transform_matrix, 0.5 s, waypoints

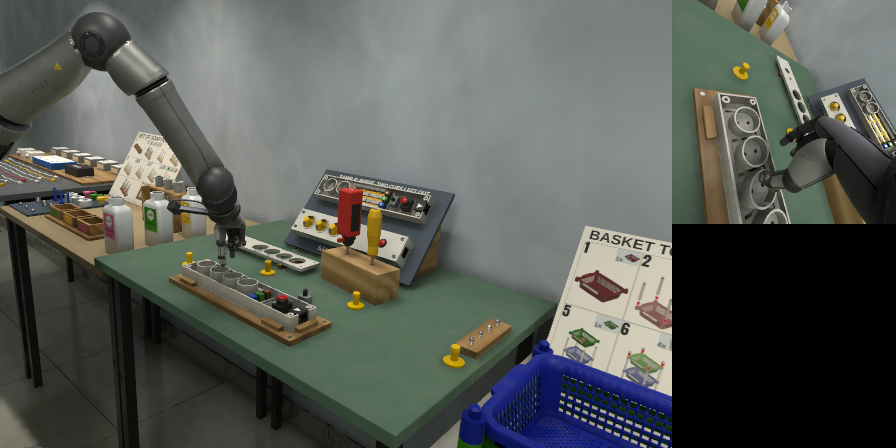R 446 -363 82, 0 -1 -100, 83 56 -1, 26, tips 13 12 105, 12 66 105, 6 36 62, -9 34 55. Base. Camera -147 -1194 433, 72 64 -26, 67 -74 5
matrix: -0.558 0.830 -0.002 0.446 0.830 0.558 -0.008 -0.363 -0.006 -0.006 -1.000 0.082; gripper: 0.026; thumb: 0.013 0.012 0.105; index: 0.012 0.066 0.105; middle: 0.006 0.036 0.062; ring: -0.009 0.034 0.055
base: 0.000 0.000 0.000

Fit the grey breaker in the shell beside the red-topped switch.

matrix: 0.142 0.990 0.006 0.473 0.990 -0.142 -0.002 -0.420 -0.001 0.006 -1.000 0.089; gripper: 0.024; thumb: 0.013 0.014 0.105; index: 0.013 0.065 0.105
